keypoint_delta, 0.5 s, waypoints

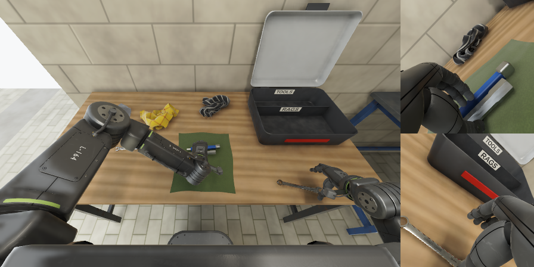R 404 508 179, 0 100 0, 24 0 97, 81, tips 13 -10 103, 18 89 104, 3 90 105, -11 90 102, -24 88 86. L 15 587 351, 3 94 35, -6 35 -93, 28, tips 13 -19 104, 17 -60 105, 3 -60 105, -11 -60 102, -23 -62 92. Base. Head 0 52. Camera 611, 0 79 62, 100 0 0

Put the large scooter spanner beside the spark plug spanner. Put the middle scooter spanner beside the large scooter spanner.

R500500500 L495467495500501496501498504t500501500i500499500m500499500r500499500l500500500 B500500500
